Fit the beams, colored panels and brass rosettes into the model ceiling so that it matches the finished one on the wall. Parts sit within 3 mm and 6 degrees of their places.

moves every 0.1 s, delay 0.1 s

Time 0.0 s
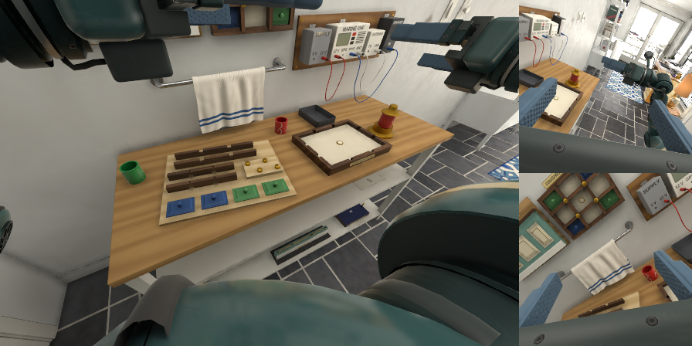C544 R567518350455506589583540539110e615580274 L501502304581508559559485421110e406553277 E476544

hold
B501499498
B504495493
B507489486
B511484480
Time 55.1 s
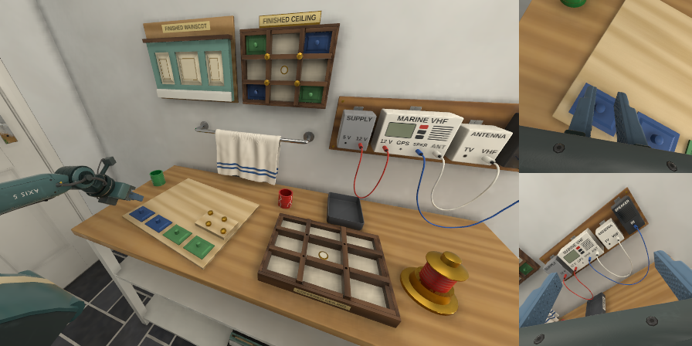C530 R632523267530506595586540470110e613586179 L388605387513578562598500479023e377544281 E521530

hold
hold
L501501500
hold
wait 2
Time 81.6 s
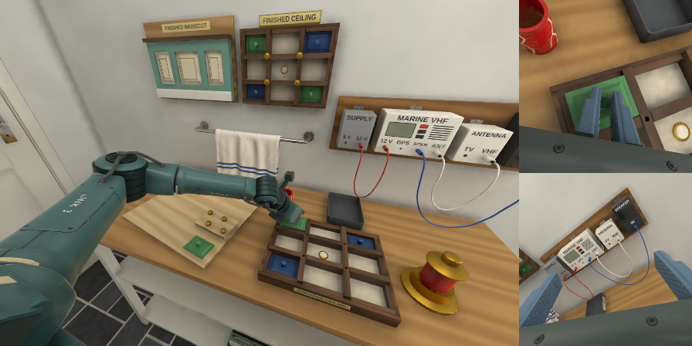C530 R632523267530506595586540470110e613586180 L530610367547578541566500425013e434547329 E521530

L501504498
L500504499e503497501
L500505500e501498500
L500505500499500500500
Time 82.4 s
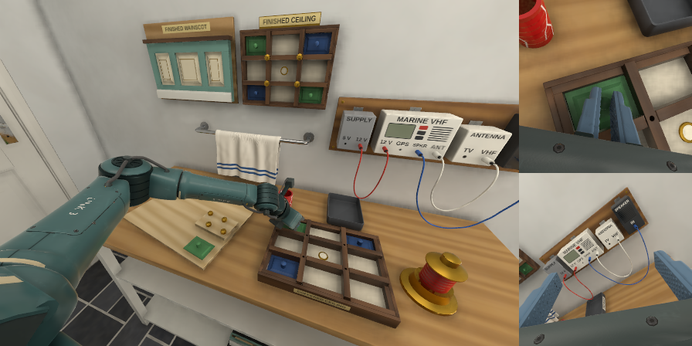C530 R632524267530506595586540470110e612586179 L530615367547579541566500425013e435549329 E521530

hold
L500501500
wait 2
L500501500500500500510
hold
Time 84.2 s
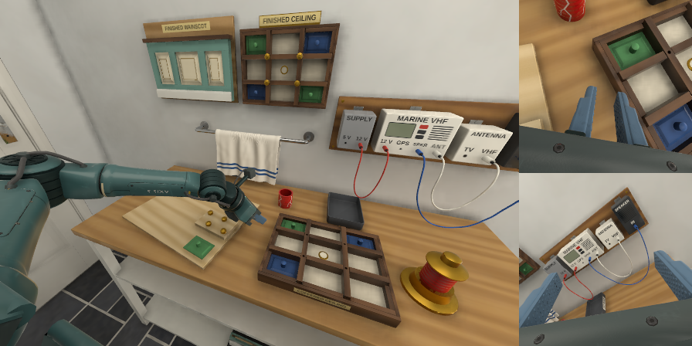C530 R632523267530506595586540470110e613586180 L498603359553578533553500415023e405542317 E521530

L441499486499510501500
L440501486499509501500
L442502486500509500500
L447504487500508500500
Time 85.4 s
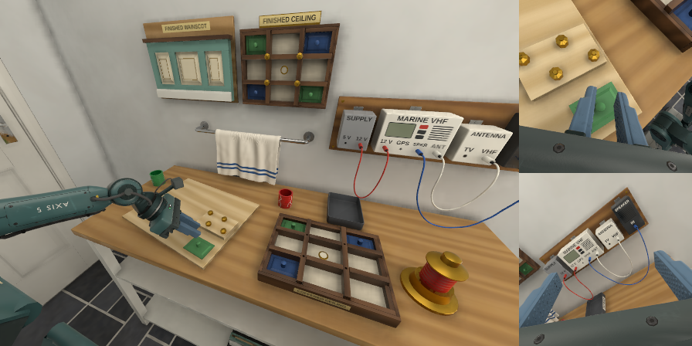C530 R632523267530506595586540470110e613586180 L455606348558579520532500405023e377546281 E521530

L499522500
L500520500
L500518499
L500515500
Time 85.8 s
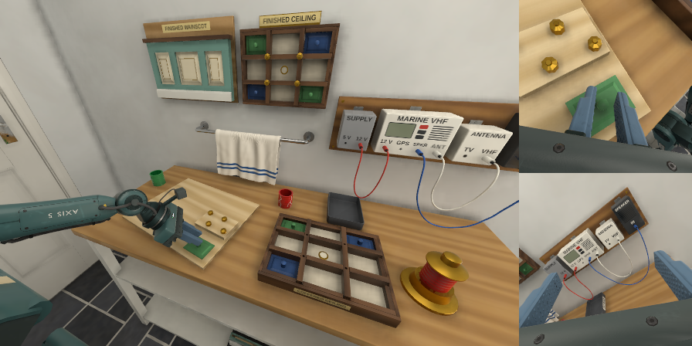C530 R632523267530506595586540470110e613586180 L455615348558579519532500405023e378546283 E521530

L500510500
hold
hold
L500499500500500500477
hold
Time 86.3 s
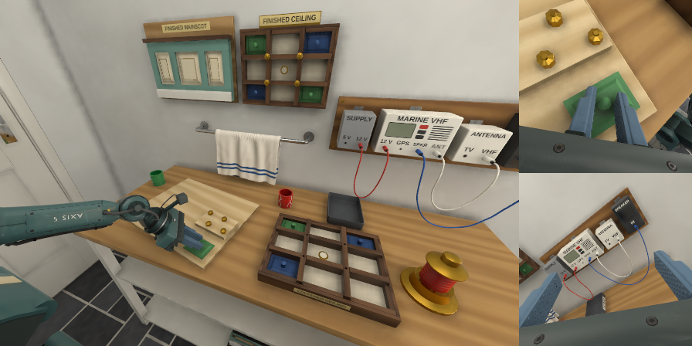C530 R632523267530506595586540470110e613586180 L455618348558579519532500405023e378546285 E521530

hold
hold
hold
hold
L500488500
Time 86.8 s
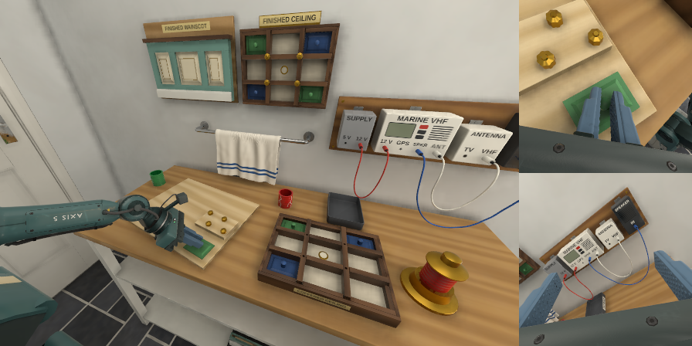C530 R632523267530506595586540470110e613586180 L455618348558579519532500405013e378546285 E521530

L504475500
L521470498500499500500
L539472497500498500500
L553477495500498500500
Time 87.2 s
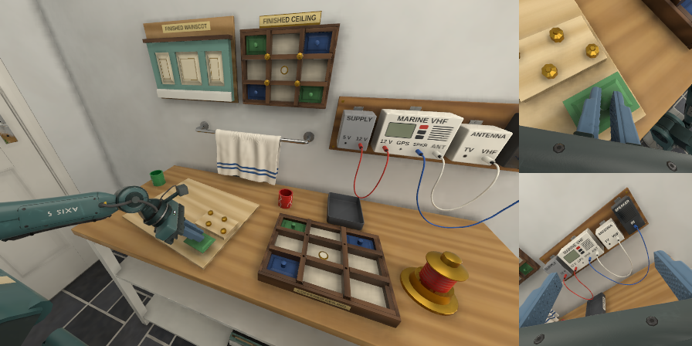C530 R632523267530506595586540470110e613586180 L459609348558579520533500405013e378546284 E521530

Re501500500 L560483493500498500500e522493538
L563489491500497500500
L563491490500496499500
L562494486500497499500
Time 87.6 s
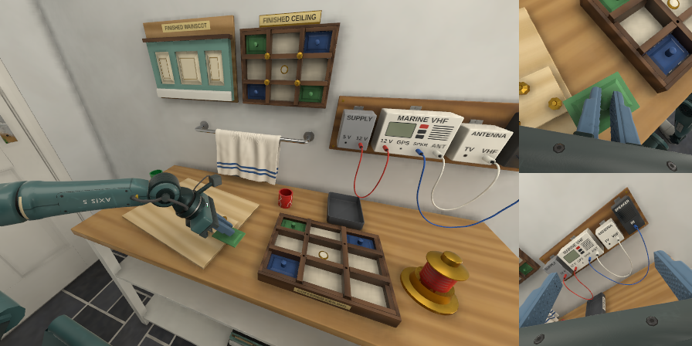C530 R632523267530506595586540470110e613585180 L483601345557580522536500407013e387543300 E521530

L562495485500497499500
L562496483500496500500e551493540
L561497482500496500500e558495536
L560498479500497499500e560498530
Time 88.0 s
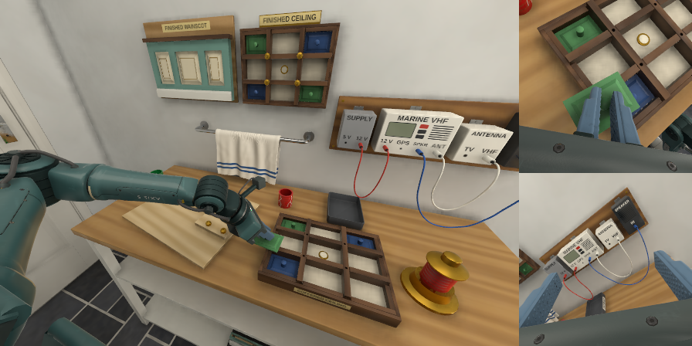C530 R632523267530506595586540470110e613585179 L510599339556579525540500408013e407540318 E521530

L560500477499497499500e563502524
L559500476499497499500e566505518
L558502475500496500500e568506512
L558502473e568506506
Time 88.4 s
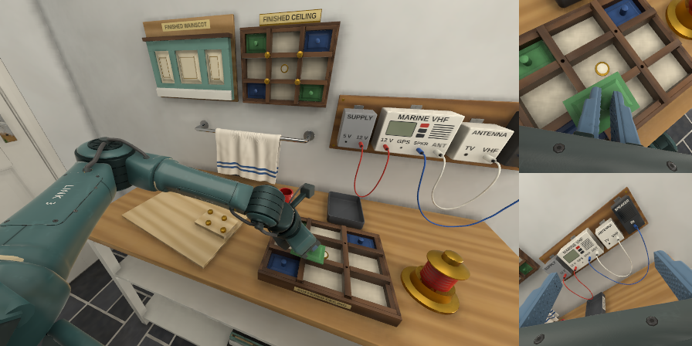C530 R632522267530507595586541470110e614585180 L536598330555579527544500410013e434540329 E521530

L556506471500497499500e567508499
L550507472500497499500
L541511475500498500500
L525513485
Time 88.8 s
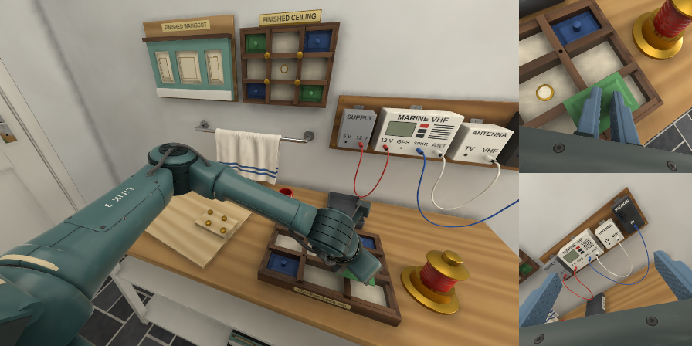C530 R632522267530506595586540470110e614585180 L560601318553579530549500413013e463543329 E521530

L510516494
L502511499
hold
hold
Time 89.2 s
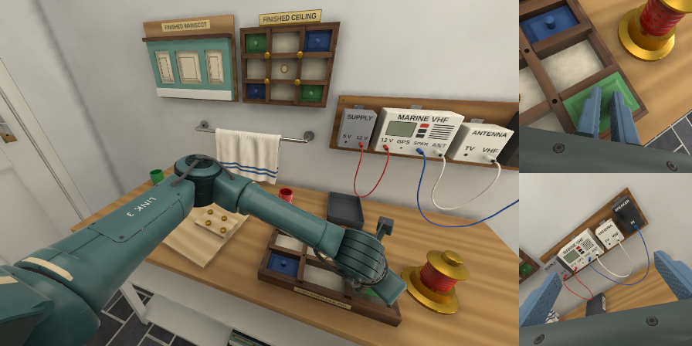C530 R632522267530506595586540470110e614585180 L567606314553579530549500413013e471548327 E521530

hold
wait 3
L499500500
hold
hold
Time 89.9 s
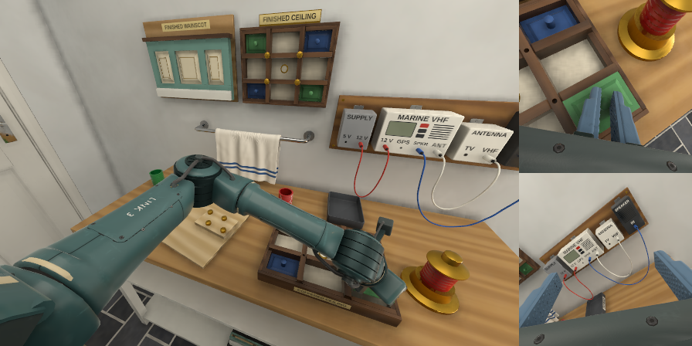C530 R632522267530506595586540470110e614585180 L567606314553579530549500413013e471548327 E521530

hold
L500503499500499500500
L501506499
L501507499
L500506500
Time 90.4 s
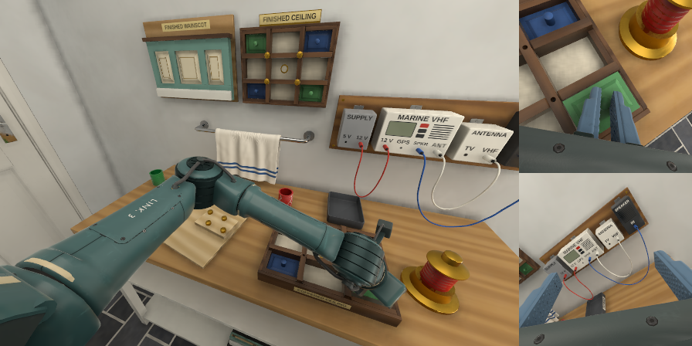C530 R632522267530506595586540470110e614585180 L567608314553579531550500413013e471549327 E521530

L499505502
L499504503
L499504502
L499504501
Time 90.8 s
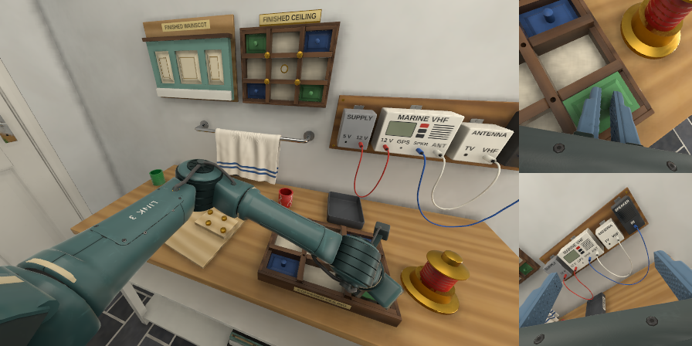C530 R632522267530506595586540470110e614585180 L567610315553579531550500413013e471550327 E521530

L500505500
L500506500
L500507499
L500507499
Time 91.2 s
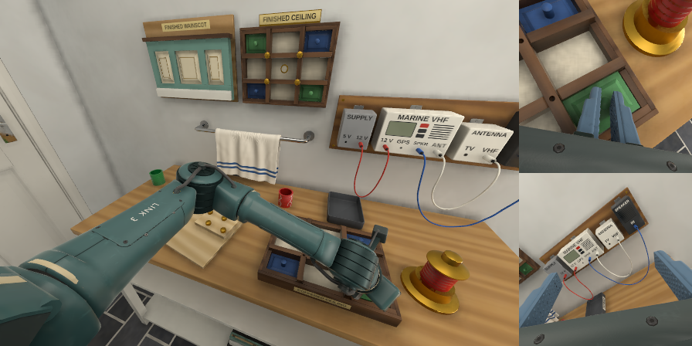C530 R632522267530506595586540470110e614585180 L567612315553579531550500413013e471551327 E521530

L501507499
L501506499e502501499
L500504499e502500499
hold
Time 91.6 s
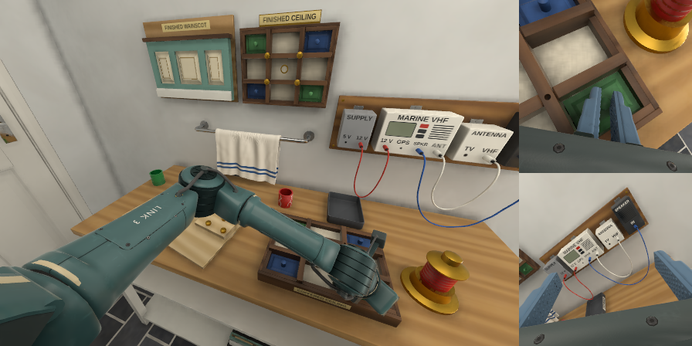C530 R632523267530506595586540470110e613585180 L567615314553579531550500413012e472554327 E521530

hold
hold
L500501500499499500510
hold
hold
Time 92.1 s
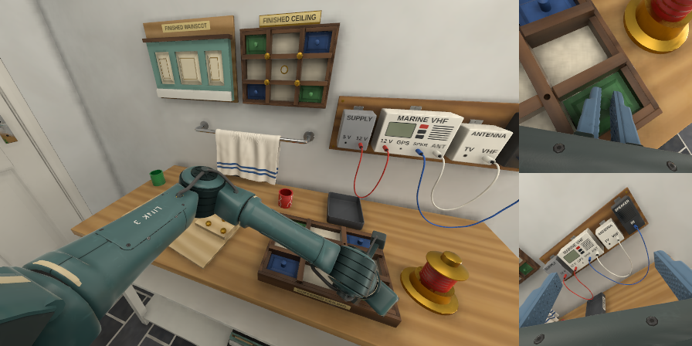C530 R632523267530506595586540470110e613586180 L567616314553579531550500414017e472554327 E521530

hold
L499493500500500500507
L499481501
L490471507
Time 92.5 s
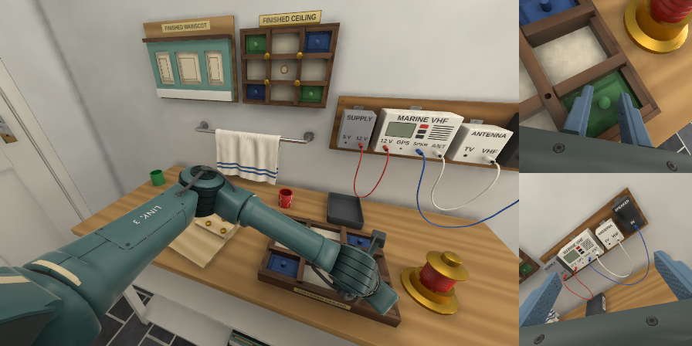C530 R632523267530506595586540470110e613585179 L567614314553579531550500414029e472553327 E521530

L475470516e470476509
L459475526501499499500
L450482532501498499500
L446489535500498500500e436489502
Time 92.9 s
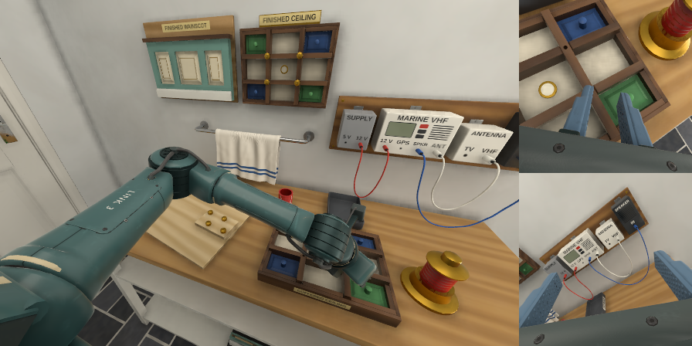C530 R632523267530506595586540470110e613585180 L554602322553578532551500414029e459545330 E521530

L444493536500498500500e435491496
L443495536500498500500e435492490
L443497536500498500500e438494484
Re501500500 L444498536500498500500e443496480
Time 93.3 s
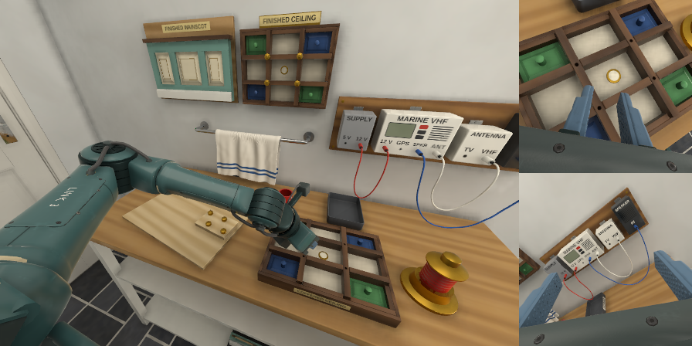C530 R632523267530506595586540470110e613586179 L529599338553578533554500416029e431541328 E521530

L444500536500497501500e446498477
L443500536e451499474
L443502536500498500500e456502472
L443502537501498500500e462502472
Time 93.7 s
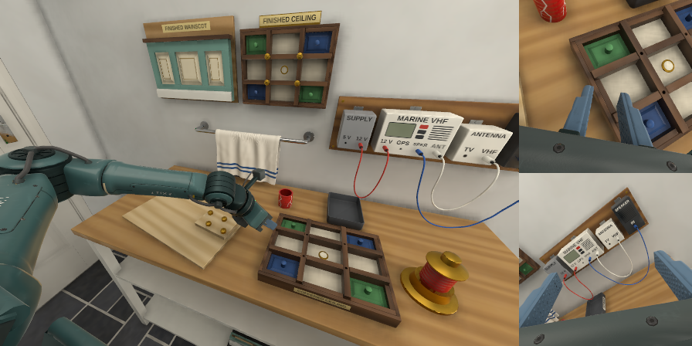C530 R632523267530506595586540470110e613586179 L505599353552578535556500417029e408540319 E521530

L443502537501498500500e469503474
L444504536500498500500e476503477
L444505536500498500500
L445505535501498500500
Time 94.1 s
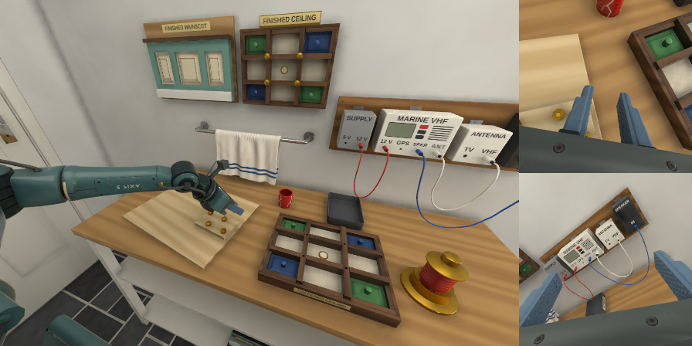C530 R632523267530506595586540470110e613585179 L480600368551578537559499419029e394541307 E521530

L447506533501498500500
L455508528
L467509521500499501500
L480506513
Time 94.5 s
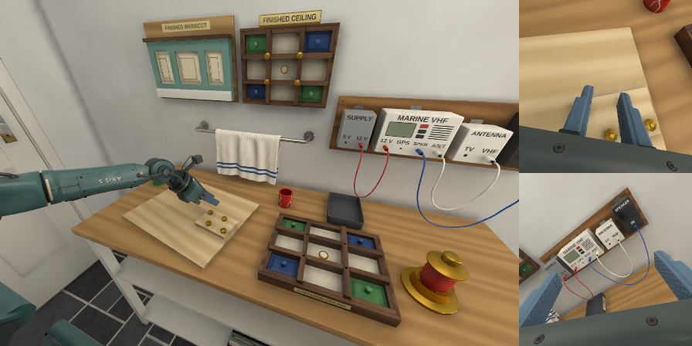C530 R632523267530506595586540470110e613585179 L459603381550577538561500421029e389544301 E521530

L492503505
hold
hold
hold
